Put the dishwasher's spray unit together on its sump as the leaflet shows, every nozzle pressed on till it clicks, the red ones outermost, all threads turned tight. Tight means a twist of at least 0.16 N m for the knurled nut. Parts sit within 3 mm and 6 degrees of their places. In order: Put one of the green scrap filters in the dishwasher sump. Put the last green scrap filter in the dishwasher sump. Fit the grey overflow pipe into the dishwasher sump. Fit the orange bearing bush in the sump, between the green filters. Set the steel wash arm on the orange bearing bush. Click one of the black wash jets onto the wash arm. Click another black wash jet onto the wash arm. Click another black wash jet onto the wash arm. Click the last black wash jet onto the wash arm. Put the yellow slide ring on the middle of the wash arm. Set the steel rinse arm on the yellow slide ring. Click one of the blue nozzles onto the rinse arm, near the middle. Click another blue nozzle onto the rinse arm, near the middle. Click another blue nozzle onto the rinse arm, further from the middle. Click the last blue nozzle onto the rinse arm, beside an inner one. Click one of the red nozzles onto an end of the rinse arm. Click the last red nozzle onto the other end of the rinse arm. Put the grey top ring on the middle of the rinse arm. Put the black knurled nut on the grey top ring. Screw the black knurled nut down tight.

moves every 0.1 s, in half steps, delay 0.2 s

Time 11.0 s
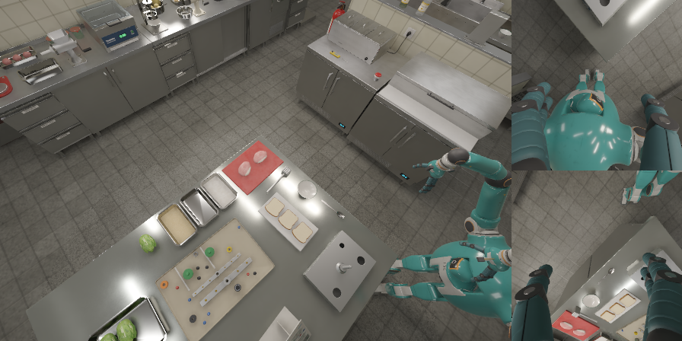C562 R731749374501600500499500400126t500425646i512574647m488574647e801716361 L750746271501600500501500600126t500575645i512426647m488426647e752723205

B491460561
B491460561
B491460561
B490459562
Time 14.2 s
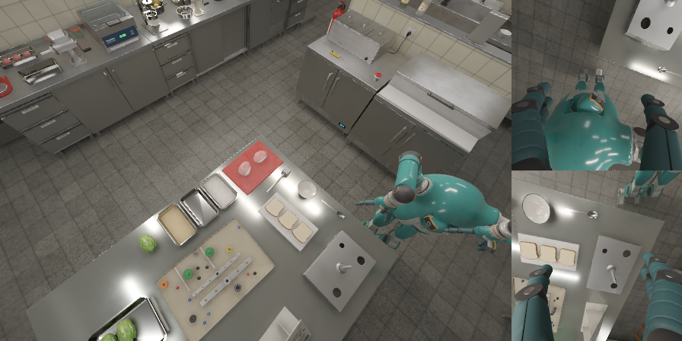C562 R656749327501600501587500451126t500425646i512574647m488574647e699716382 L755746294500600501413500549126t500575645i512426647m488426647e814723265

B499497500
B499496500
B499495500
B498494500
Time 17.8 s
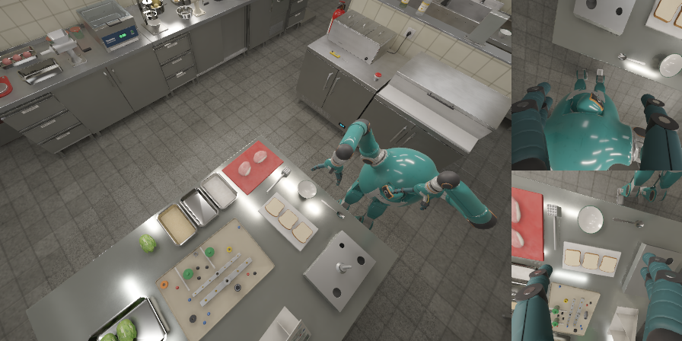C562 R603749376500600501587500450126t500425646i512574647m488574647e648716430 L703746343500600501413500549126t500575645i512426647m488426647e763723312

B492465499
B492464500
B491463500
B491463500
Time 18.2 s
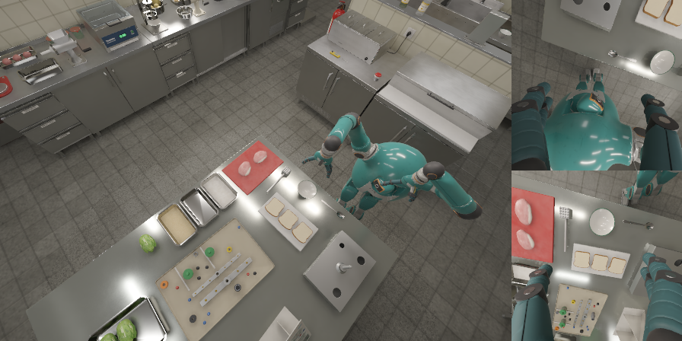C562 R592749387500600501587500450126t500425646i512574647m488574647e637716440 L691746353500600501413500549126t500575645i512426647m488426647e751723323

B491463500
B491463500
B491462500
B491462500
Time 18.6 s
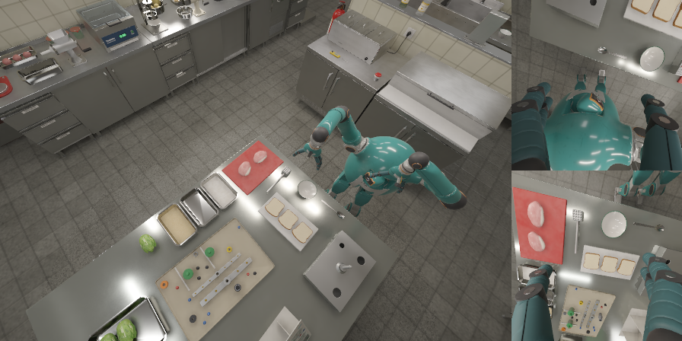C562 R580749399500600501587500450126t500425646i512574647m488574647e625716451 L679746365500600501413500549126t500575645i512426647m488426647e739723334

B491461500
B491461500
B491460499
B490460499
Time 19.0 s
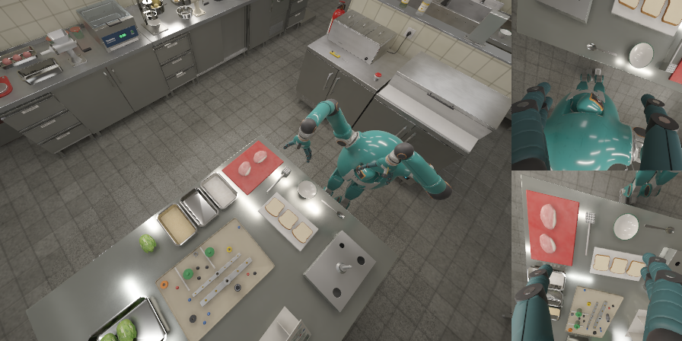C562 R569749409500600501587500450126t500425646i512574647m488574647e612716463 L668746375500600501413500549126t500575645i512426647m488426647e727723346

B490460500
B490459500
B490459500
B491459500
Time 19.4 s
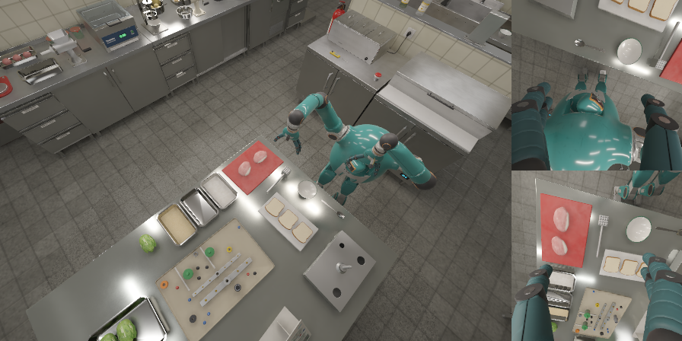C562 R554749423500600501587500450126t500425646i512574647m488574647e599716475 L653746389500600501413500550126t500575645i512426647m488426647e714723358

B491459500
B490458500
B490458500
B490458500
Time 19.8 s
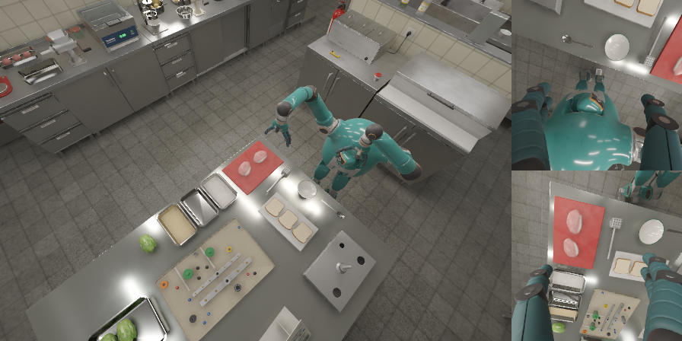C562 R540749435500600501587500450126t500425646i512574647m488574647e586716488 L640746401500600501413500550126t500575645i512426647m488426647e700723370

B490458499
B490459499
B490458500
B490458500
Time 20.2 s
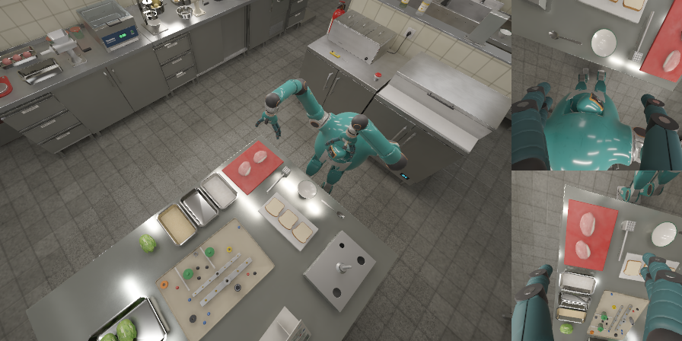C562 R527749448500600501587500450126t500425646i512574647m488574647e572716501 L626746414500600501413500550126t500575645i512426647m488426647e686723383

B490458500
B490458500
B490458500
B490458500
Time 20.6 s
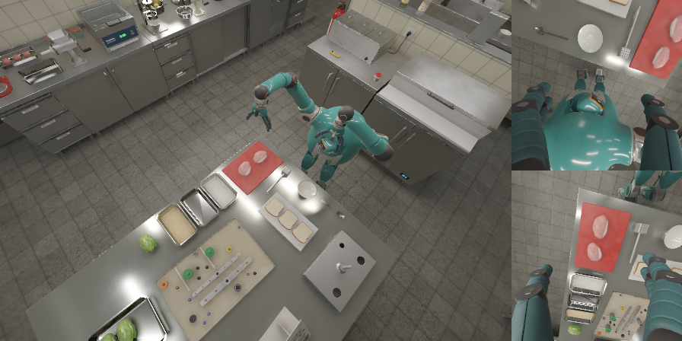C562 R513749461500600501587500450126t500425646i512574647m488574647e559716514 L612746427500600501413500550126t500575645i512426647m488426647e673723396

B490459500
B490459499
B490459499
B491459500
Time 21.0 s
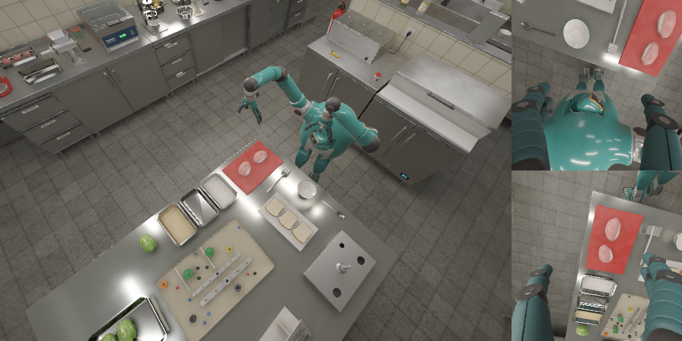C562 R500749474501600501587500450126t500425646i512574647m488574647e545716526 L599746440500600501413500550126t500575645i512426647m488426647e659723409

B491459500
B490459500
B490459500
B491460500
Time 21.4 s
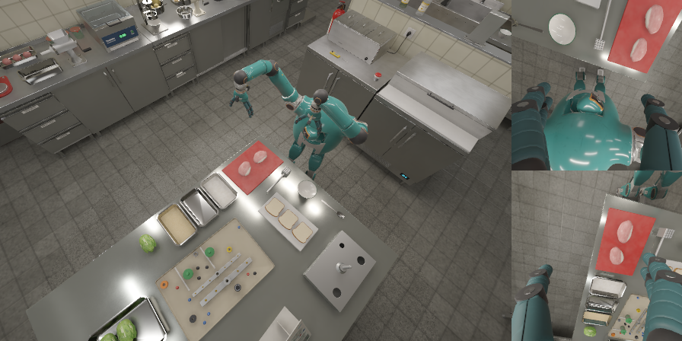C562 R488749485500600501587500450126t500425646i512574647m488574647e532716539 L587746451500600501413500550126t500575645i512426647m488426647e646723421

B491461500
B491461500
B491461500
B491461499
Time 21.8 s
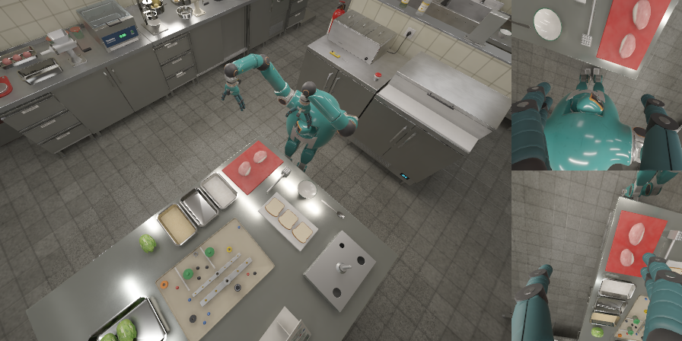C562 R473749499500600501587500450126t500425646i512574647m488574647e519716551 L572746465500600501413500550126t500575645i512426647m488426647e633723434

B490462499
B491463500
B491463500
B491463500
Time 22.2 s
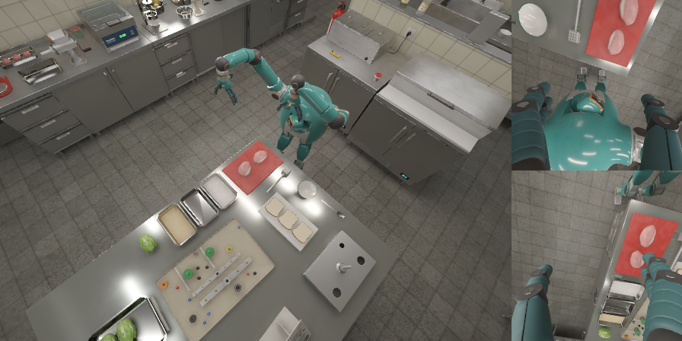C562 R462749509501600501586500450126t500425646i512574647m488574647e506716563 L561746475500600501413500550126t500575645i512426647m488426647e620723445

B492464500
B492465500
B492465500
B492465500
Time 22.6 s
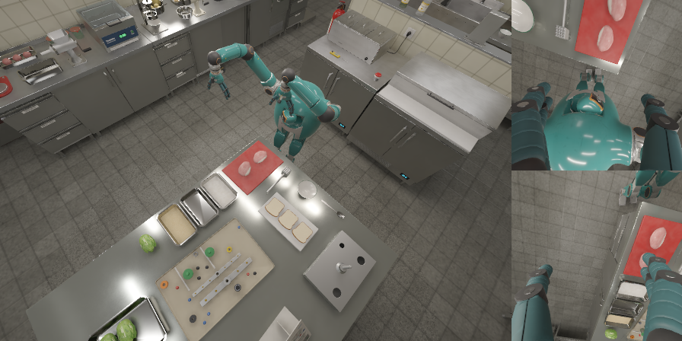C562 R449749522501600501586500450126t500425646i512574647m488574647e494716575 L548746488500600501413500550126t500575645i512426647m488426647e608723457

B492466500
B492467499
B492468499
B492469500
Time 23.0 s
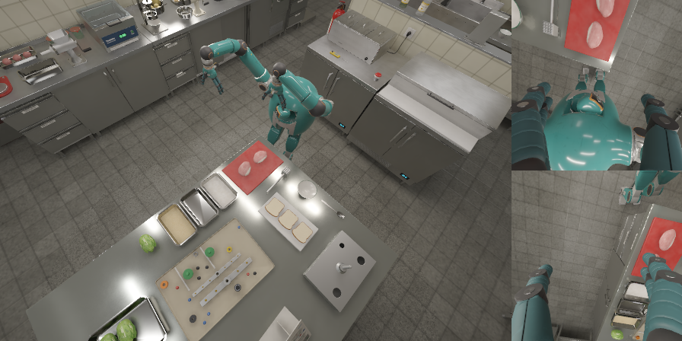C562 R438749532501600501586500450126t500425646i512574647m488574647e483716585 L537746498500600501413500550126t500575645i512426647m488426647e597723467

B493469500
B493470500
B493470500
B493471500
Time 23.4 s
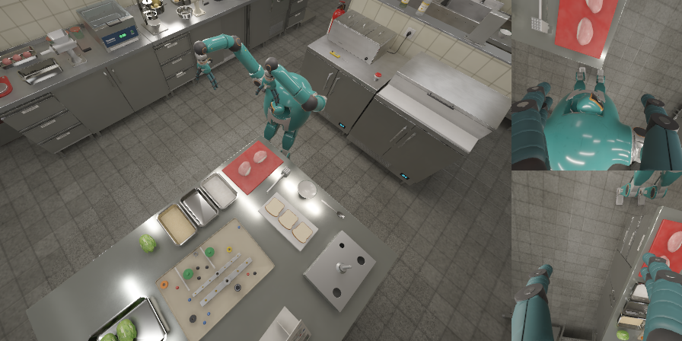C562 R429749541500600501586500450126t500425646i512574647m488574647e473716595 L528746507500600501413500550126t500575645i512426647m488426647e586723477

B493472500
B494473500
B494474500
B494475500
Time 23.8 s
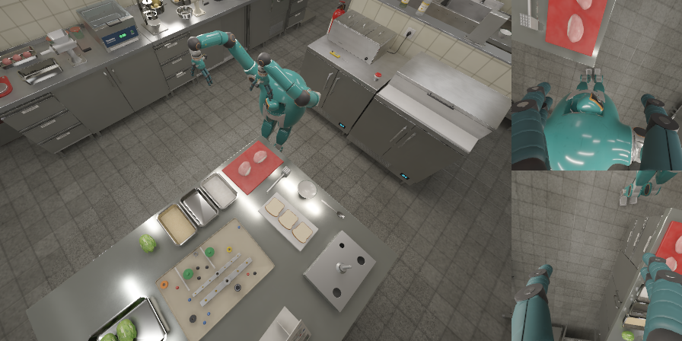C562 R418749551501600501586500450126t500425646i512574647m488574647e464716604 L517746517500600501413500550126t500575645i512426647m488426647e577723486

B494476500
B494476500
B495477500
B495478500
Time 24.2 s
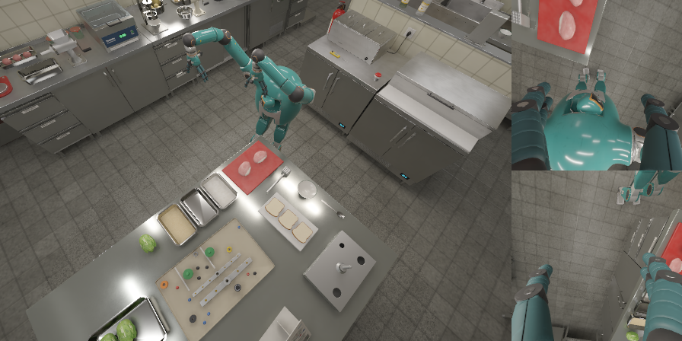C562 R410749559501600501586500450126t500425646i512574647m488574647e455716612 L509746524500600501413500550126t500575645i512426647m488426647e569723494

B495479499
B495480499
B496481500
B496482500
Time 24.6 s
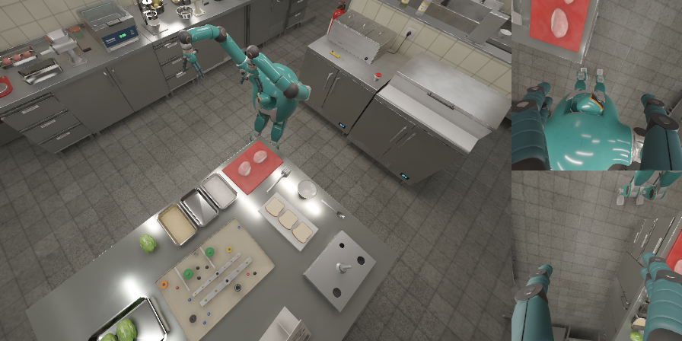C562 R403749565501600501586500449126t500425646i512574647m488574647e448716619 L502746531500600501414500550126t500575645i512426647m488426647e562723500

B496483500
B496484500
B496485500
B497486500
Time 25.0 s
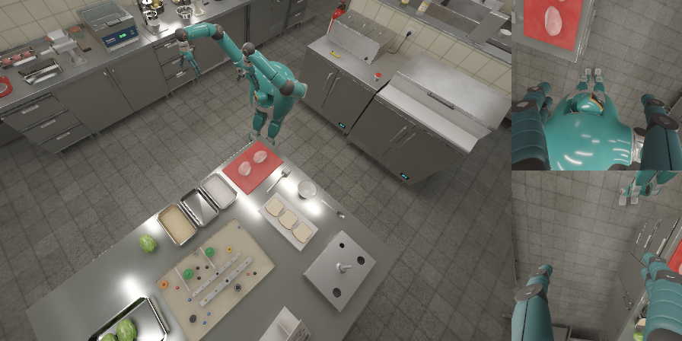C562 R397749571501600501586500449126t500425646i512574647m488574647e442716624 L496746536500600501414500550126t500575645i512426647m488426647e556723506

B497487500
B497488500
B497489500
B498490500
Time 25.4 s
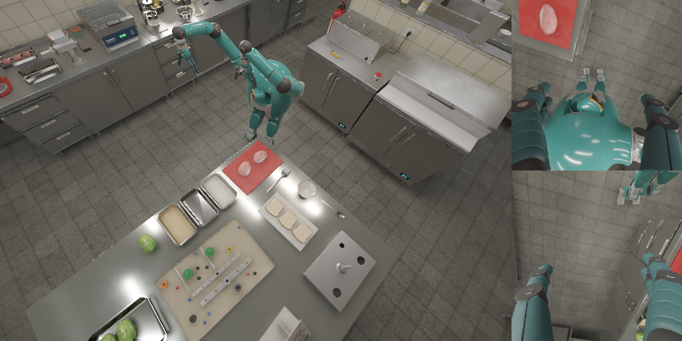C562 R393749575500600501586500449126t500425646i512574647m488574647e438716629 L492746540500600501414500550126t500575645i512426647m488426647e551723510

B498491500
B498492500
B498493500
B499494500
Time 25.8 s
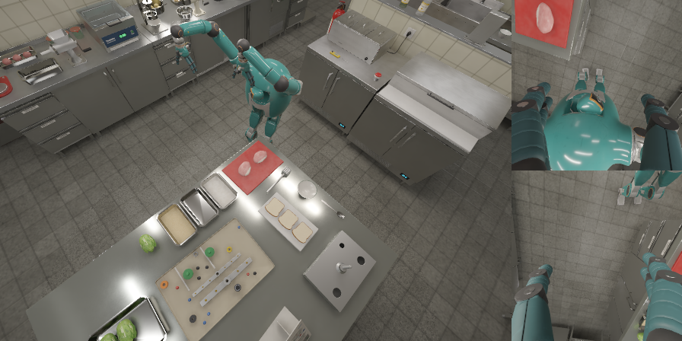C562 R390749578501600501586500449126t500425646i512574647m488574647e434716632 L489746544500600501414500550126t500575645i512426647m488426647e548723513

B499495500
B499497500
B499498500
hold
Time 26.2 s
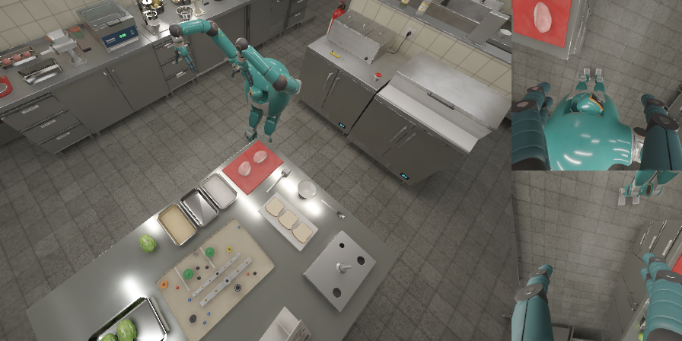C562 R388749580501600501586500449126t500425646i512574647m488574647e432716634 L487746545500600501414500550126t500575645i512426647m488426647e546723515

hold
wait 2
E509501
E529502
E558505
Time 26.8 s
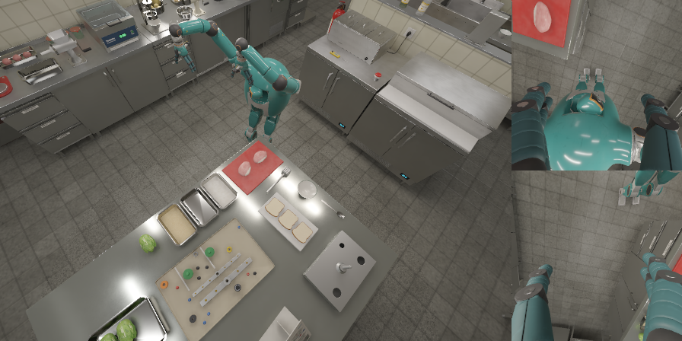C562 R388749580501600501586500449126t500425646i512574647m488574647e432716634 L487746546500600501414500550126t500575645i512426647m488426647e545723516

E588507
E616510
E639512
E654513
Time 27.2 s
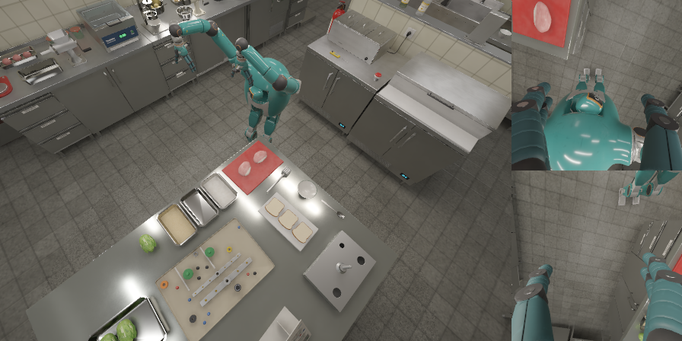C562 R388749580500600501586500449126t500425646i512574647m488574647e432716634 L487746546500600501414500550126t500575645i512426647m488426647e545723516

E661514
E659514
E649513
E630511
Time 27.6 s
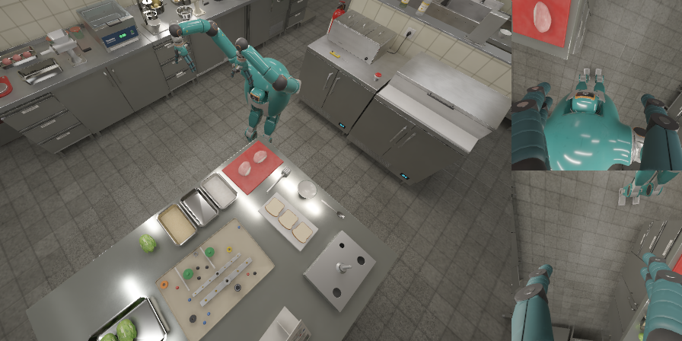C562 R388749580500600501586500449126t500425646i512574647m488574647e432716634 L487746546500600501414500550126t500575645i512426647m488426647e545723516

E605509
E574506
hold
hold
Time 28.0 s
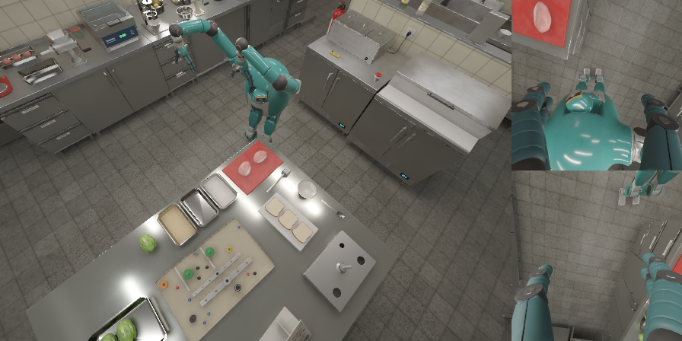C562 R388749580500600501586500449126t500425646i512574647m488574647e432716634 L487746546500600501414500550126t500575645i512426647m488426647e545723516

hold
hold
hold
hold
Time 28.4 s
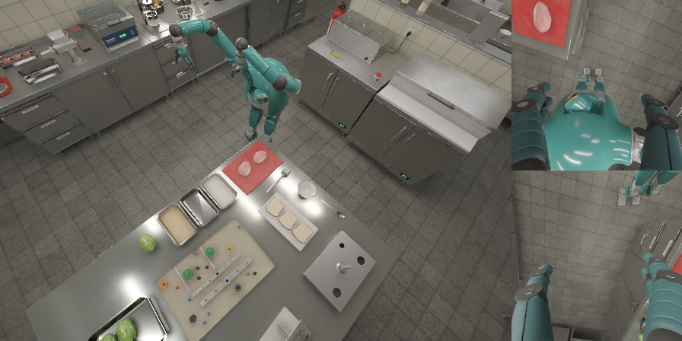C562 R388749580500600501586500449126t500425646i512574647m488574647e432716634 L487746546500600501414500550126t500575645i512426647m488426647e545723516

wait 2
B503499500
B508497500
B513495501
B517493501
B522491501
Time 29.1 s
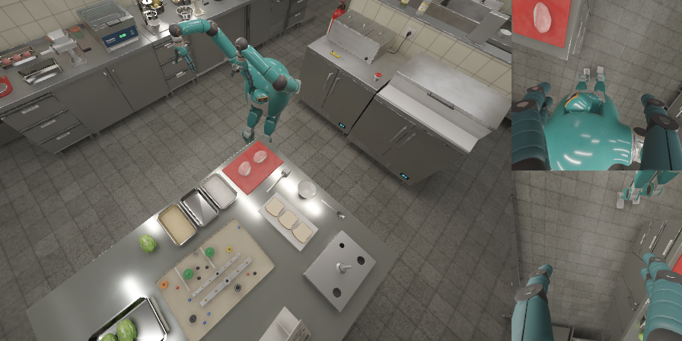C562 R388749580500600501586500449126t500425646i512574647m488574647e431716633 L487746545500600501414500550126t500575645i512426647m488426647e544723515

B527489501
B531487502
B535485502
B539483502
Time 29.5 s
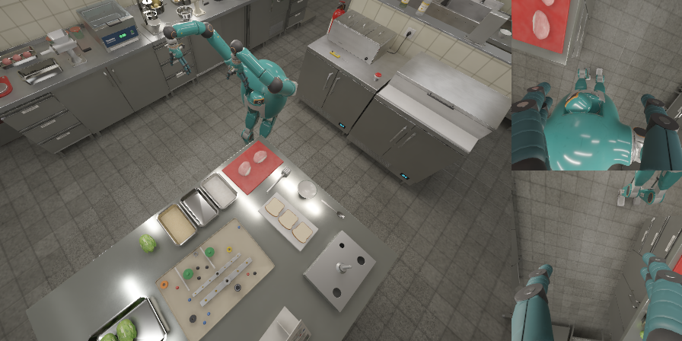C562 R381749574500600501586500450126t500425646i512574647m488574647e423716627 L480746540500600501413500550126t500575645i512426647m488426647e537723509

B543482502
B546481502
B550480502
B554478503
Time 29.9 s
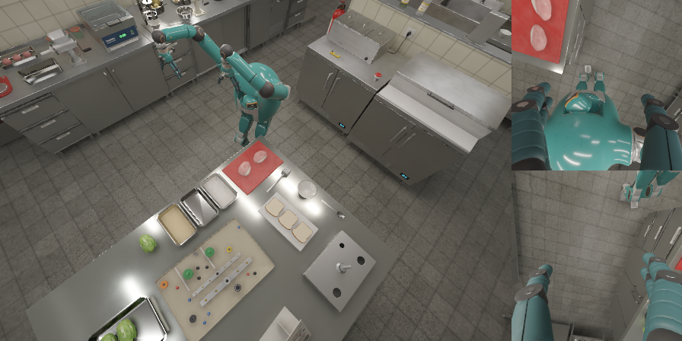C562 R365749561500600501587500450126t500425646i512574647m488574647e408716615 L464746528500600501413500549126t500575645i512426647m488426647e523723498

B556477503
B559476503
B561475503
B564474503
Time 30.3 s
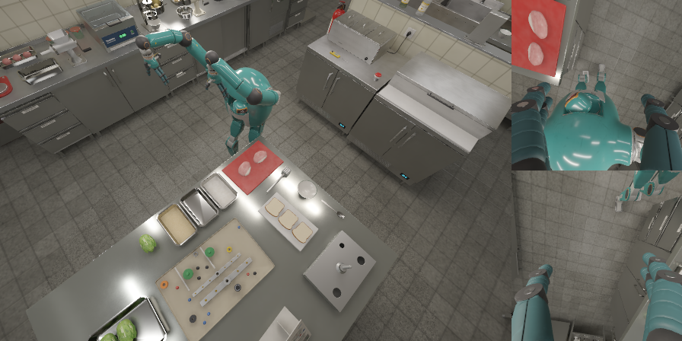C562 R346749544500600501587500451126t500425646i512574647m488574647e389716599 L445746512500600501413500549126t500575645i512426647m488426647e504723483

B565473503
B567472504
B568472504
B569472503
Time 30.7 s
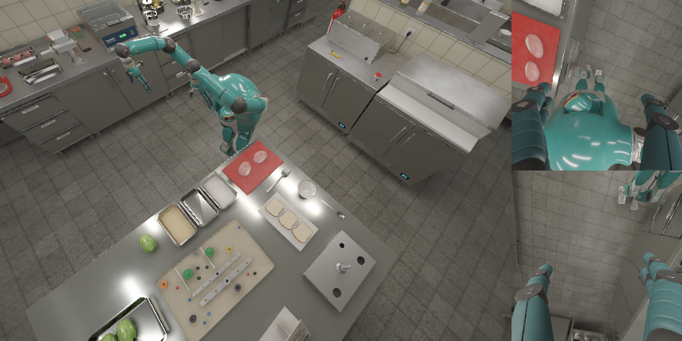C562 R323749525500600501588500452126t500425646i512574647m488574647e365716580 L423746493500600501412500548126t500575645i512426647m488426647e482723464

B569471503
B569471504
B569471504
B569472503
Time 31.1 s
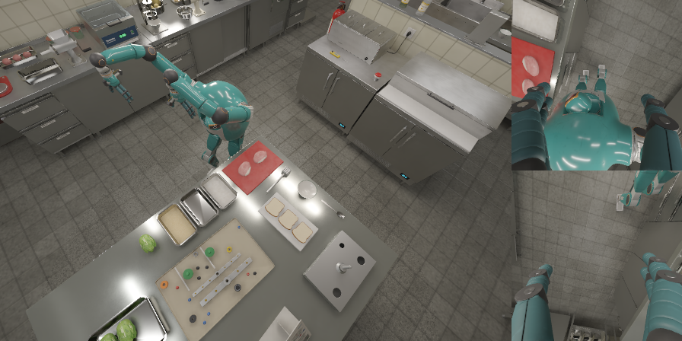C562 R298749503500600501588500453126t500425646i512574647m488574647e340716558 L398746472500600501412500547126t500575645i512426647m488426647e458723444

B568472503
B567473503
B566473503
B564474503
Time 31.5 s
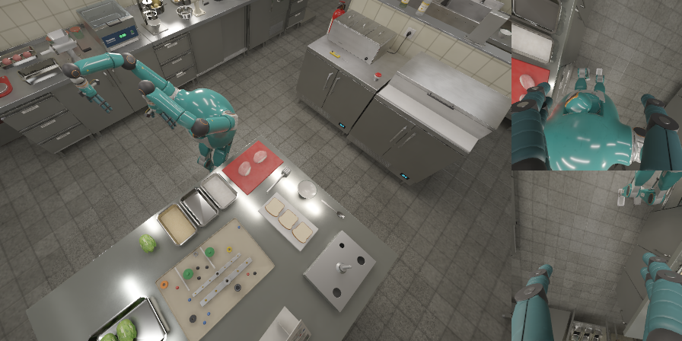C562 R273749481500600501589500454126t500425646i512574647m488574647e315716537 L374746451500600501411500546126t500575645i512426647m488426647e434723424

B561475504
B559476503
B556477503
B553478503
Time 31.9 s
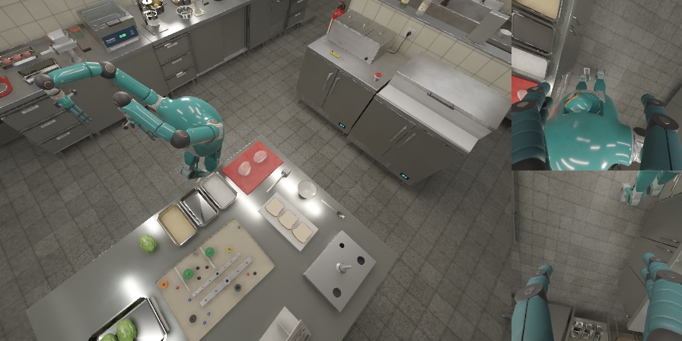C562 R250750460501600501589500455126t500425646i512574647m488574647e292716516 L351746431500600501411500545126t500575645i512426647m488426647e412723404

B550479503
B547480502
B543482502
B539484502
